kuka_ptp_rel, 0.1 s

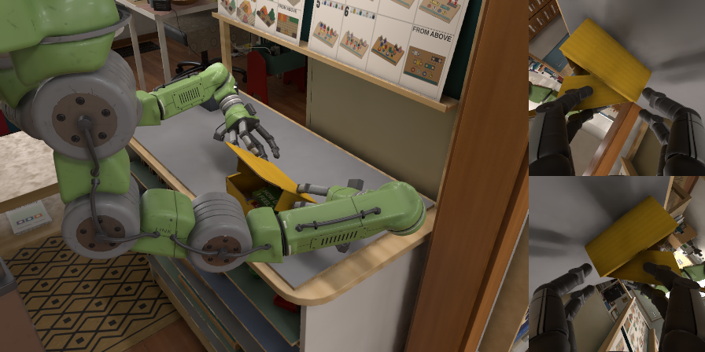R joints 29 -6 59 40 112 -139 -99, 508 -201 92, 14 85 -51, -76 43 49, 72, tips 18 -43 147, 18 45 147, -18 45 147, -18 -42 147. L joints 5 13 45 33 105 -129 -105, 548 24 94, -15 -85 -51, 85 15 -50, 70, tips 18 44 147, 18 -42 147, -18 -44 146, -18 43 146. Torso joints 671. Base. Camera -107 -735 718, 54 62 -56, 74 -67 -2

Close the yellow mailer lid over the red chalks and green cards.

R: PTP_REL {A1 1.14, A2 2.86, A3 -0.54, A4 -3.94, A5 2.79, A6 -2.77, A7 1.23}
R: GRIP(74.4)
L: PTP_REL {A1 -0.02, A2 0.08, A3 -0.07, A4 -0.03, A5 -0.04, A6 0.05, A7 -0.03}
L: GRIP(70.0)
L: SET_middle({middle_x 0.0, middle_y 1.1, middle_z 0.1})
